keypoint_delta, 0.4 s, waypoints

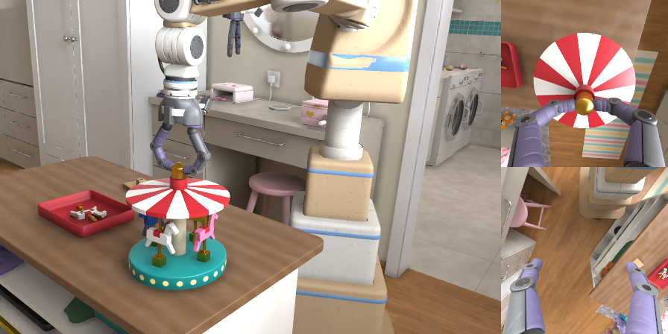R -49 84 1526, 0 100 0, -14 0 -99, 126, tips 0 -74 146, 0 74 147. L -121 276 818, -1 100 0, 86 0 -51, 20, tips 0 18 128, 0 -18 129. Base. Camera 1177, 2 30 95, 100 -5 0

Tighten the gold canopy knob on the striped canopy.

R500500500500500500500500500 L499502501471500497533500506t500487493i500523487 B500500500
